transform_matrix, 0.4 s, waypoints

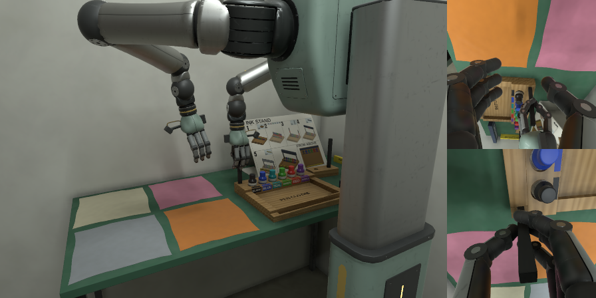R 491 37 124, -5 0 -100, -100 1 5, 9, tips 0 -12 145, 23 -1 143, 0 14 148, -23 -1 143. L 445 226 213, 0 -17 -98, 100 -2 0, 54, tips 0 37 145, 23 -35 147, 0 -35 146, -23 -35 146. Base. Camera -478 554 490, 88 -41 -26, -43 -90 -3
right matrix: -0.009 -0.999 -0.051 0.491 -1.000 0.009 0.000 0.037 0.001 0.051 -0.999 0.124; gripper: 0.009; thumb: 0.000 -0.012 0.145; index: 0.023 -0.001 0.143; middle: 0.000 0.014 0.148; ring: -0.023 -0.001 0.143
left matrix: 0.018 1.000 -0.002 0.445 0.985 -0.018 -0.174 0.226 -0.174 0.001 -0.985 0.213; gripper: 0.054; thumb: 0.000 0.037 0.145; index: 0.023 -0.035 0.147; middle: 0.000 -0.035 0.146; ring: -0.023 -0.035 0.146
base: 0.000 0.000 0.000

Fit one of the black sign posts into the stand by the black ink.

right matrix: -0.009 -0.999 -0.050 0.491 -1.000 0.009 0.001 0.037 -0.001 0.050 -0.999 0.116; gripper: 0.000; thumb: 0.000 -0.003 0.142; middle: 0.000 -0.004 0.139
left matrix: 0.018 1.000 -0.002 0.445 0.985 -0.018 -0.173 0.225 -0.173 0.001 -0.985 0.213; thumb: 0.000 0.038 0.145; index: 0.023 -0.035 0.146
